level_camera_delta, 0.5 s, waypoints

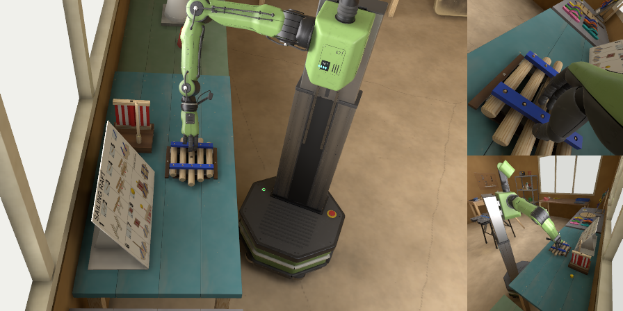R -41 1427 1412, -2 100 0, 9 0 -100, 32, tips 15 23 124, 24 70 126, 6 70 125, -10 40 65. Base. Camera 1482, 6 72 69, 100 -8 0

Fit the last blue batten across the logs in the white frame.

R500475499500500500499t500500500i500500499m500500500r500500500 B500500500
